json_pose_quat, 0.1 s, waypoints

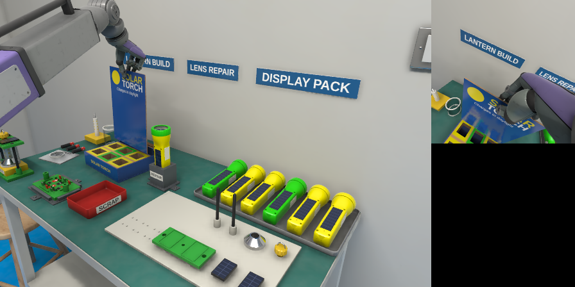R 736 383 320, -1 30 -95, 100 7 1, 0, tips 15 40 122, 23 55 121, 6 53 123, -8 29 64, -17 31 57. Base. Camera 165 -515 490, 70 61 -37, 67 -75 2
{"arm": {"position": [0.736, 0.383, 0.320], "rotation": [0.107, -0.673, -0.724, -0.108], "gripper": 0.000, "thumb": [0.015, 0.040, 0.122], "index": [0.023, 0.055, 0.121], "middle": [0.006, 0.053, 0.123], "ring": [-0.008, 0.029, 0.064], "little": [-0.017, 0.031, 0.057]}, "base": [0.000, 0.000, 0.000]}

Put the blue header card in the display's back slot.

{"arm": {"position": [0.742, 0.383, 0.318], "rotation": [0.094, -0.662, -0.733, -0.124], "thumb": [0.016, 0.053, 0.117], "index": [0.022, 0.050, 0.119], "middle": [0.006, 0.047, 0.120], "little": [-0.016, 0.030, 0.059]}, "base": [0.000, 0.001, 0.001]}
